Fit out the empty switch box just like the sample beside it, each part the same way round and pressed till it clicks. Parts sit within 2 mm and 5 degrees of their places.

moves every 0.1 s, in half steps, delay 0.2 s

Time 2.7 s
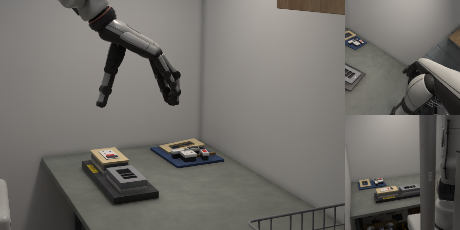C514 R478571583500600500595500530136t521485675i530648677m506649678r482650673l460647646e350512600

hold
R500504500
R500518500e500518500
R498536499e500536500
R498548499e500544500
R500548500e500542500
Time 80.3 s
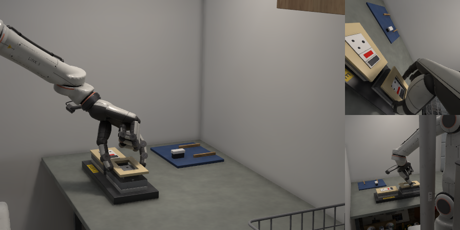C514 R465635652518589457592500538053t521517676i522618678m509564589r486561579l469560572e362529595

R501510498
R501510498
R498510499
R498510499
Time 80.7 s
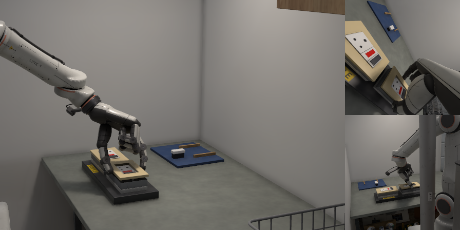C514 R465638652518589457592500538053t521517676i522618678m509564589r486561579l469560572e363529596

hold
R500502500
Rt503527497
R501502498
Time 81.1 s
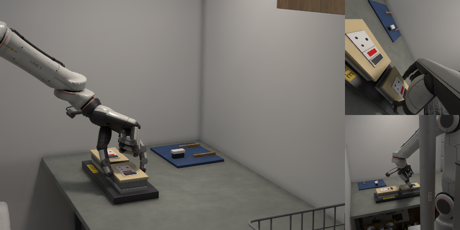C514 R465639652518589457592500538053t520516676i521617678m509564589r486561579l469560572e364529597

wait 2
Rt502519498i501482498
Rt501506500i500495500
R498500499t500499500i500501500
Rt500499500i500501500
Rt500498500i500502500
Rt500498500i500502500
R500490497t501494500i501505500m500499503r500499502l500499502
R500480497t501495500m500498509r500499505l501497504
R500474497i500502500m500497511r500498505l501497508
R500476500t501499500m499498510r500498509l501498504
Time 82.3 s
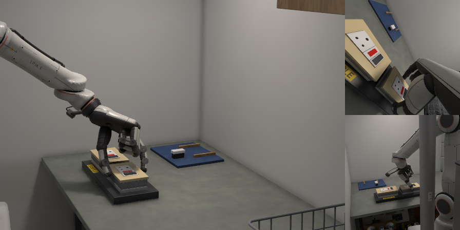C514 R465638652518589457592500538061t520511677i521623678m509564590r486560580l468559573e363529596

R501484498m499500507r500499506l501497505
Rm500501505r500500505l501498504
Rm500501503r500500503l501499505
R498500499r500500503l501500502
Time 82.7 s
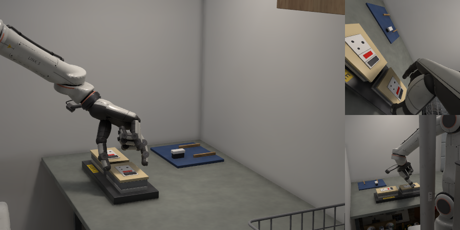C514 R465634652518589458592500538063t521509677i521624678m509561603r486558589l469555580e362529595

R498500499502498501500t500503500i500496500m500500501r500499503l500501502
R500500497506488505500t500509500i500491500
R500498493514478508500t500513500i500487500
R500496490520474510500t500512500i500488500
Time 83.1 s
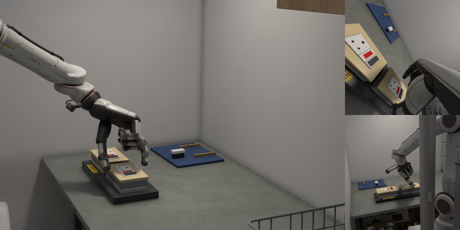C514 R465634652518589459592500540061t521510677i521622678m509562605r486557593l470555584e361529594

R499496492519476511500t500509500i500495500
R502498494517478510500t500502500i500496500
R502500494514480511500t500502500
R502498494513482510500t500504500i501493500m500500499
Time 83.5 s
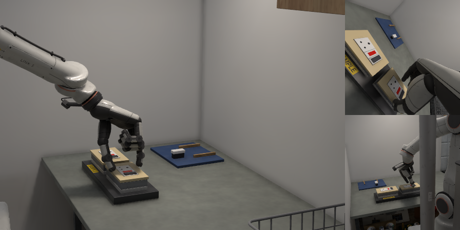C514 R465634652517594471584501554041t522523677i521609678m509562605r486557594l469555585e355529590

R502498497513482510500t499500500i500499500m499500500
R501498496513482510500t500501500m500500501
R502500494512482511500m500500501
R504500495513480512500
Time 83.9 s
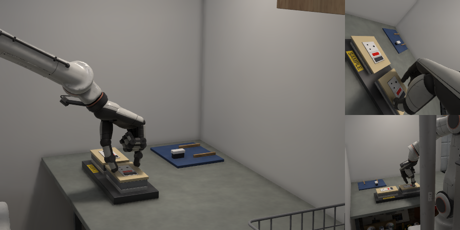C514 R466634652514598483575501566036t521526677i522605678m509562605r486557594l469556585e353530590

R504498498514478515500
R504498498514476515500
R504500498513476517500
R502502497509484512500
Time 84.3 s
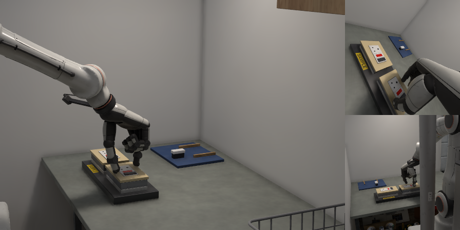C514 R466634651507599493564501577038t521525677i521607678m509562606r486557594l469556585e356529593

R501506498
R497514498502500501500
R497520498
R496528495
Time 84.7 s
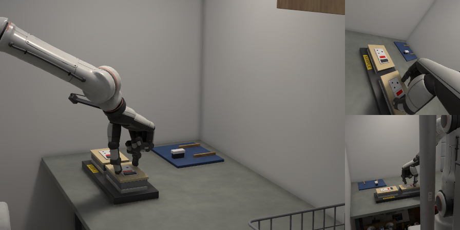C514 R467635652500600500555500584038t521525677i521607678m509562606r486557594l469556585e362529595

R498538493
R496540495
R496542495
Rt500501501
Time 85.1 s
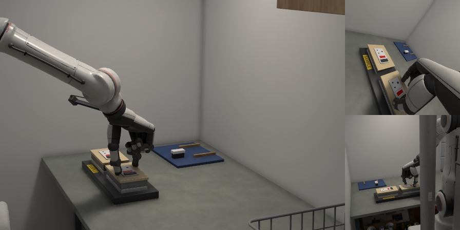C514 R467635651500600501555499583038t522525676i522607678m509562606r486557594l469556585e363529596

Rt500508500i500494500m500500498r500500498l501500498
Rt500515498i501487498m500499495r500500496l501501496
Rt501519497i502482497r500500496
Rt500517498i501483498m500500495r500500496l501501496
Rt500514498i501489499m500500495r500500496l501501497
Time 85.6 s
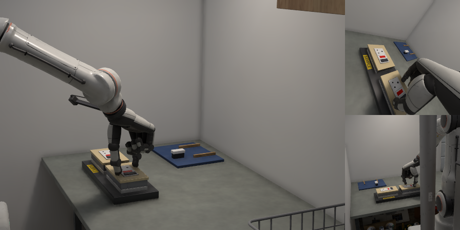C514 R467635651500600501555499583037t522526676i522606677m509561602r486557591l470556582e363529596

R497538500t499510499i500497500m500500497l500500498
R496520502t499502501i499506502m500499500r500500499l501500500
R496498505t499483502i499525503m500500503r500500503l500500502
R496484505t499471501i499534502m500501507r500498504l500499506
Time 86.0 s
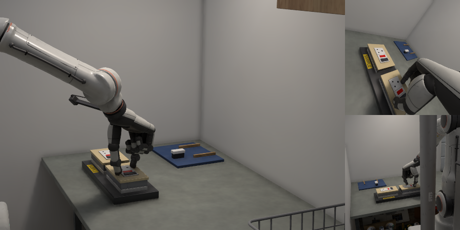C514 R467636651499600500555501583030t522528676i522598676m509561597r486557587l470557578e363529596

R499472502t500468500i500537500r500500503
R498450496m500501505r500500503
R494432491
R485424477r499501502
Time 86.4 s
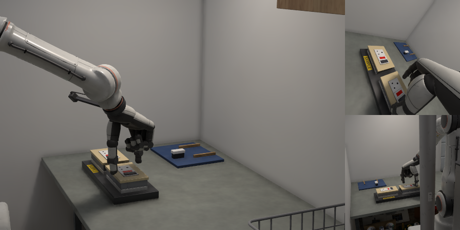C514 R466631652500600500555500584078t521499677i521634678m509562604r487556591l470556584e359529595

R477422463r499501502
R472426454
R468436452
R474460461
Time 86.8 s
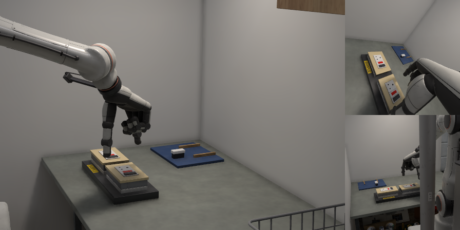C514 R463615646501600501555499584085t522494677i522639678m509562606r486557593l470556585e349530593

R483482475
R494496488498500503500
hold
hold
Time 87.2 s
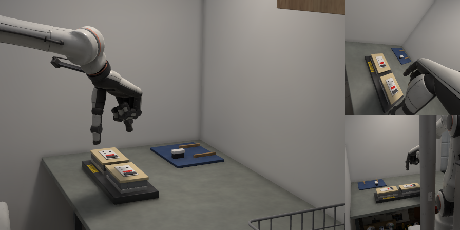C514 R458607639501600501555499584085t522494677i522639678m509562606r486557594l470556585e343531593

hold
R498500499
hold
hold
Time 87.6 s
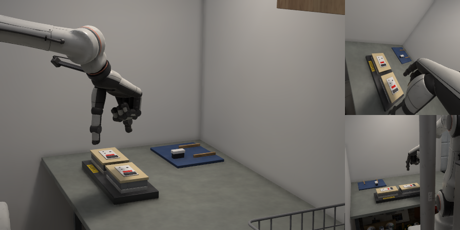C514 R458607639500600500555500584085t522494677i522639678m509562606r486557594l470556585e343531593

hold
hold
hold
hold
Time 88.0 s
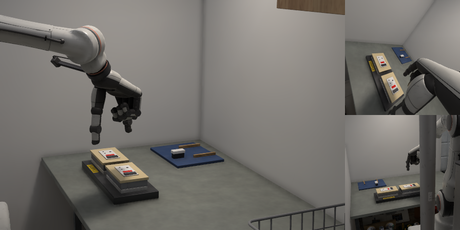C514 R458607639500600500555500584085t522494677i522639678m509562606r486557594l470556585e343531593

hold
hold
hold
hold
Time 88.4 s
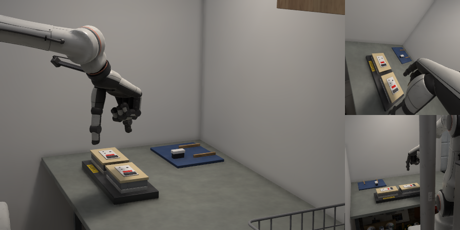C514 R458607639500600500555500584085t522494677i522639678m509562606r486557594l470556585e343531593

done
